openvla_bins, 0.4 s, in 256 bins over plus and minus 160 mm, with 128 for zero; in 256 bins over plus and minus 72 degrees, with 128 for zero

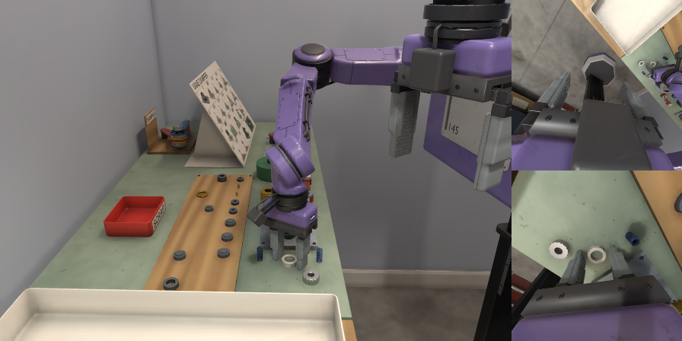R 68 174 817, 3 91 40, -82 -21 54, 45. L 194 -12 427, 3 92 40, -51 -33 80, 94. Base. Camera 500, -3 -91 -41

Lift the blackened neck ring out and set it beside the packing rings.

126 61 112 128 128 128 122 128 128 128 128 128 128 255 128 128 128
